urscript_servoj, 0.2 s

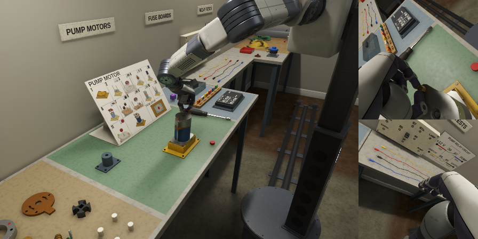R joints -46 65 92 129 93 -99 14, 306 -470 496, 0 0 -100, 100 0 0, 96, tips 15 -12 123, 21 106 124, 4 106 125, -13 107 122, -28 104 102. L joints 17 90 -54 90 -45 56 71, 343 475 147, 1 0 -100, -13 99 0, 0, tips 18 -36 106, 19 -56 108, 6 -45 63, -10 -42 56, -22 -42 51. Torso joints 900. Camera -265 1165 608, 60 -64 -48, -73 -69 0
servoj([-0.8022, 1.1424, 1.6090, 2.2434, 1.6248, -1.7196, 0.2471]) # right
rq_move(0) # right
set_thumb([0.015, -0.012, 0.123]) # right
set_index([0.021, 0.106, 0.124]) # right
set_middle([0.004, 0.106, 0.125]) # right
set_ring([-0.013, 0.107, 0.122]) # right
set_little([-0.028, 0.104, 0.102]) # right
servoj([0.2888, 1.5621, -0.9377, 1.5734, -0.7828, 0.9794, 1.2326]) # left
rq_move(255) # left
set_thumb([0.018, -0.036, 0.106]) # left
set_index([0.019, -0.056, 0.108]) # left
set_middle([0.006, -0.045, 0.063]) # left
set_ring([-0.010, -0.042, 0.056]) # left
set_little([-0.022, -0.042, 0.051]) # left
set_torso([0.900])

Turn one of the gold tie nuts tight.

servoj([-0.8009, 1.1428, 1.6126, 2.2477, 1.6270, -1.7228, 0.2513]) # right
servoj([0.3690, 1.4446, -0.8859, 1.4968, -1.0088, 1.2823, 1.0812]) # left
set_thumb([0.019, -0.050, 0.098]) # left
set_index([0.022, -0.042, 0.099]) # left
set_ring([-0.011, -0.042, 0.056]) # left
set_little([-0.021, -0.041, 0.052]) # left
